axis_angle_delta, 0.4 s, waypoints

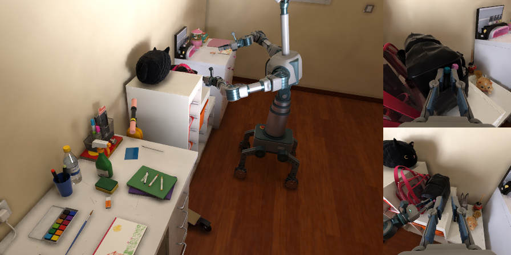R 557 -145 286, 92 25 -29, 26 -96 0, 19. L 691 14 83, 88 -47 -11, -48 -85 -20, 14. Base. Camera 260 2059 1053, 18 -80 -58, -97 -25 4

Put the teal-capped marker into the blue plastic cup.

right position: 0.0 0.0 0.0
left position: -1.2 -2.2 11.2; rotation: -0.20 -0.22 0.96 0.1; gripper: 0.9
base: 0.0 0.0 0.0
